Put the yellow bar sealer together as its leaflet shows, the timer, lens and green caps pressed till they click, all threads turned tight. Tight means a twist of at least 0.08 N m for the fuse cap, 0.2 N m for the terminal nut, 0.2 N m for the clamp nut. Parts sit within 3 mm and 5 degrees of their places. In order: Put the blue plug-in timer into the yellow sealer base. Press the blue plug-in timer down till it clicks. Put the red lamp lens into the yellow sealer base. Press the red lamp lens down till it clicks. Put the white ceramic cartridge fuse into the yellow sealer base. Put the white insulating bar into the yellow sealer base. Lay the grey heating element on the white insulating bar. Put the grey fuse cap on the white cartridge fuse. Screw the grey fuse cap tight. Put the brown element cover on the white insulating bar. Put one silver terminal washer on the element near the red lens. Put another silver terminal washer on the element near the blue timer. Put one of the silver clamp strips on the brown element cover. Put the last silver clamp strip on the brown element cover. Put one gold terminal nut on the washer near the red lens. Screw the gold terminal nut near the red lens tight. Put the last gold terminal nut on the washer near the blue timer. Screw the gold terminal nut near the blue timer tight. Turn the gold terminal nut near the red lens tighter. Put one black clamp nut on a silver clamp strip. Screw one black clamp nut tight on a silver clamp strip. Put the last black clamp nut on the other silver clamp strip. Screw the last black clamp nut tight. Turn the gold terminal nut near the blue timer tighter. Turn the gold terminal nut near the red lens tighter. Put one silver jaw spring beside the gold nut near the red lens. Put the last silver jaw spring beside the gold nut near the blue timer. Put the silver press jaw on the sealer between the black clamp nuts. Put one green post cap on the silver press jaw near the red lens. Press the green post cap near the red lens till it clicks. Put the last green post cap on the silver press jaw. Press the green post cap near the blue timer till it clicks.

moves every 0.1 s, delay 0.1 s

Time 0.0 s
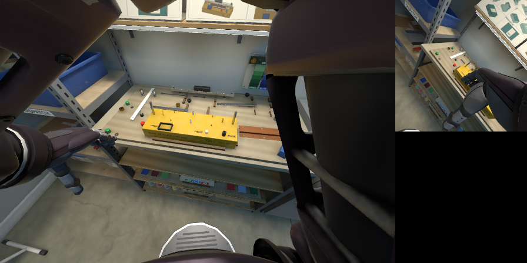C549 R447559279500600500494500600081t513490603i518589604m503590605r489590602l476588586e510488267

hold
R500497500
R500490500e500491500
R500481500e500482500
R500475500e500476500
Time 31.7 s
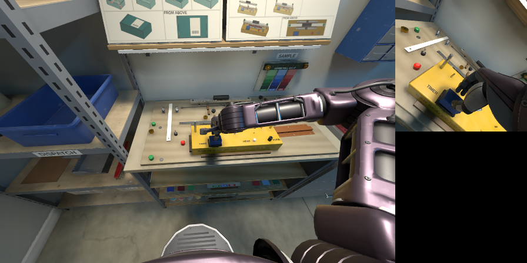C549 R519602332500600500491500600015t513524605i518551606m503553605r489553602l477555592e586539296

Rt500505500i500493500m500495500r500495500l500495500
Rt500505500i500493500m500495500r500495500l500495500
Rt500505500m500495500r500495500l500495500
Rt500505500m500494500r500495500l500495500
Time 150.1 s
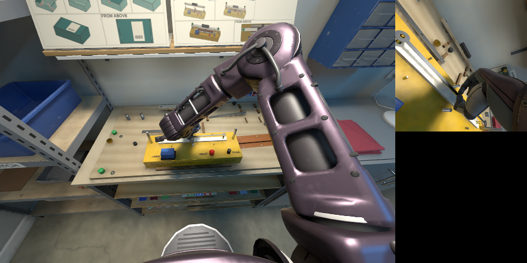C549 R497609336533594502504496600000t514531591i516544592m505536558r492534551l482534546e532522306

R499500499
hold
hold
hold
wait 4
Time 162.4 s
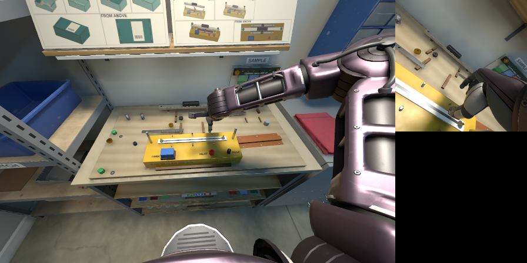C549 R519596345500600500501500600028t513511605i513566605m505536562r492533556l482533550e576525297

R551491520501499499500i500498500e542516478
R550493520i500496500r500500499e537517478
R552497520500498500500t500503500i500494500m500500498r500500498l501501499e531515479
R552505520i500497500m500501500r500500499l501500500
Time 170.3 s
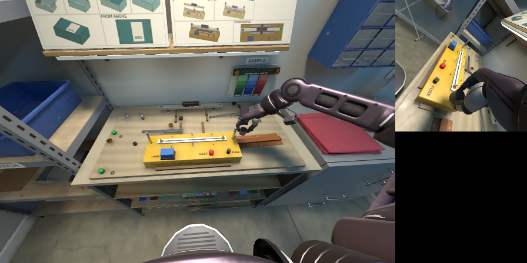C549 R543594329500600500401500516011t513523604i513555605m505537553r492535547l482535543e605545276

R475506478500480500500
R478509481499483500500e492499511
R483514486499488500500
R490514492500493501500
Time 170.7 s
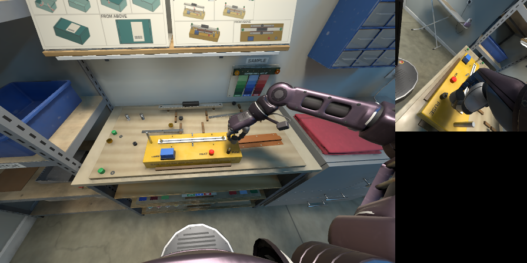C549 R534597321500600500400500491011t513523604i513555605m505537553r492535547l482535543e602545280

R495508496
hold
hold
hold
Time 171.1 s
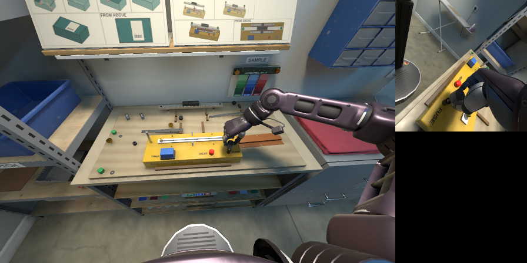C549 R532600320499600500401499487011t513523604i513555605m505537553r492535547l482535543e602546280

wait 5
R500501499500500499500
R500503499
R501504499
R501505499
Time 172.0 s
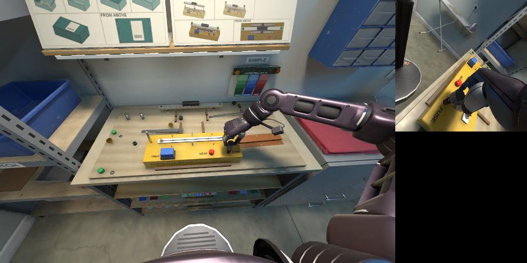C549 R533601320500600500401500487011t513523604i513555605m505537553r492535547l482535543e602546280

R501504499500500499500
R500504499
R499503499
R498504499
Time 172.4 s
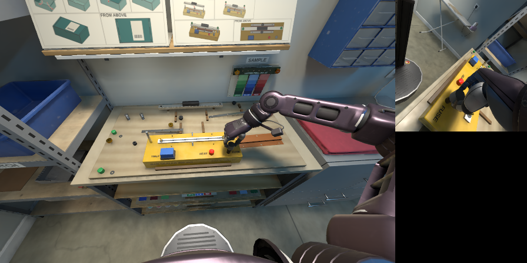C549 R533602320501600500401501487011t513523604i513555605m505537553r492535547l482535543e602547280

R499503500
R499503500
R499503500
R499505499
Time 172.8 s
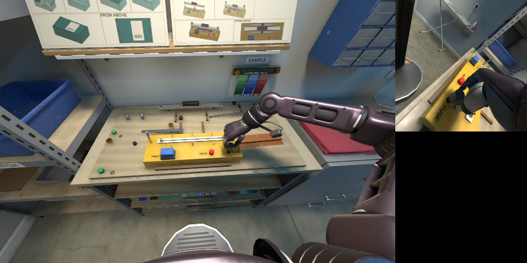C549 R533604320501600500401501487011t513523604i513555605m505537553r492535547l482535543e602547281

R499505499
R499504499
R499503499
R499503499
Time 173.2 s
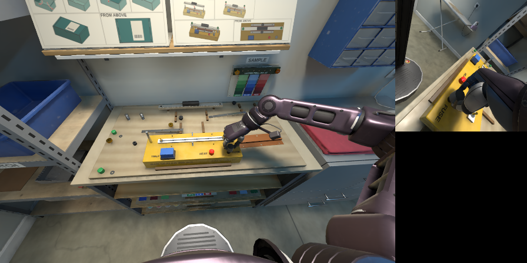C549 R533605320501600500401501487011t513523604i513555605m505537553r492535547l482535543e602548281

R499499499
hold
hold
hold
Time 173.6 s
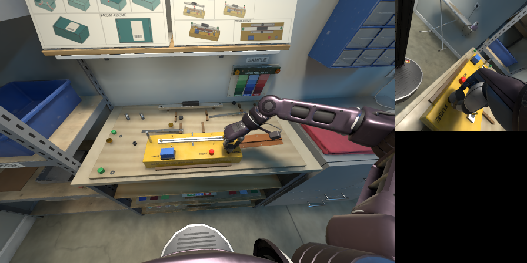C549 R533605320501600500401501487011t513523604i513555605m505537553r492535547l482535543e602548281

hold
hold
R499500500
R499501500
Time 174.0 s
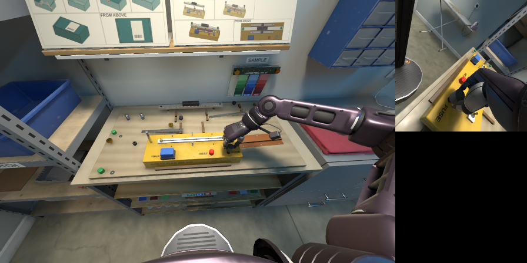C549 R533605320501600500401501487011t513523604i513555605m505537553r492535547l482535543e602548281

R498502499499500501500
R498504499
R499499500500500500500
hold
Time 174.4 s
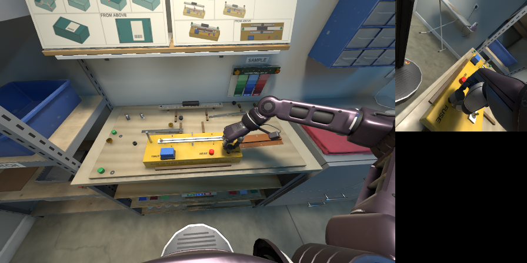C549 R533606320500600499401500487011t513523604i513555606m505537553r492535547l482535543e602549281

Rt502509498r500501500
R499498499
hold
hold
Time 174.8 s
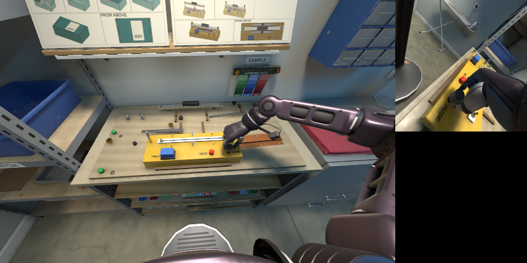C549 R533605320500600500401500487010t514524605i513556606m505537553r492536547l482535543e602548281

Rt500507498i501493498m500500501r500500501l500500501
Rt500498500i500502500m500500502
Rt499495500i500505500r500499502l500499502
Rt495496500i504504500m500500502r500499502
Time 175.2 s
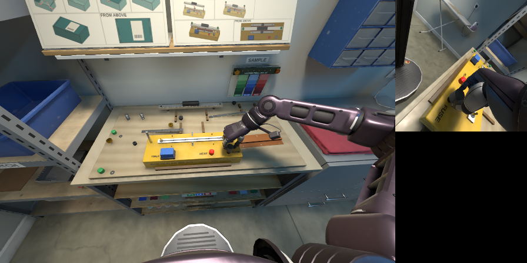C549 R533605320500600500401500487013t513522605i513558606m505537555r492535548l482535544e602548281

Rt490500500i510500500m500500502
Rt486504500i513496500r500500502l501500501
Rt488507500i512494500m500500502
Rt496508500i505493500l501500501
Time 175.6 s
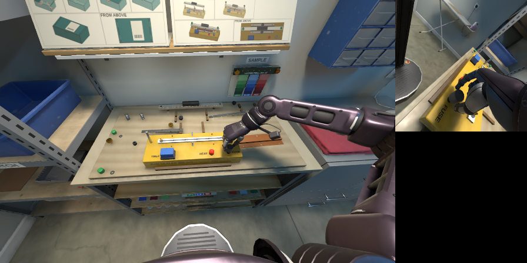C549 R533605320500600500401500487012t500523605i526556606m505537557r492535551l482534546e602548281

Rt504510500i498490499r500500501l500500501
Rt508512499i493488498m500500501
Rt509507500i494491498
Rt509506499
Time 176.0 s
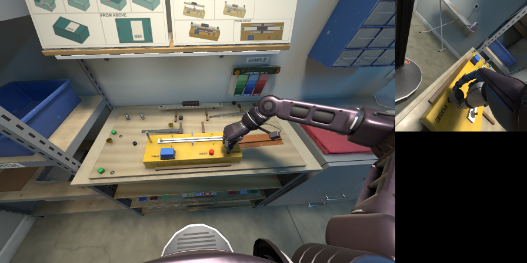C549 R533605320500600500401500487002t501529605i525551606m505537558r492535552l482534546e602548281

Ri495493497l500500501
Rt509506498i494493497r500500501
Rt509507497i493492496
Rt510508497i494492496
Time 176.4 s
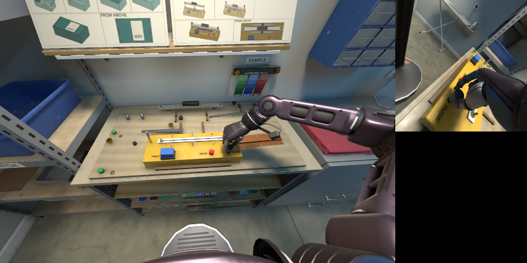C549 R533605320500600500401500487007t506526605i521554606m505537558r492535552l482534547e602548281

Rt509509497i494491497m500500501
Rt508510497i495490497
Rt507511497
Rt503500500i497500500
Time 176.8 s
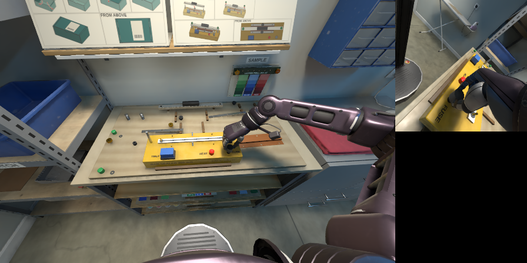C549 R533605320500600500401500487010t514524605i513556606m505537559r492535552l482534547e602548281

Rt501497500i499502500
Rt500495500i499504500
Rt497497499i502503499
Rt492499500i508501500
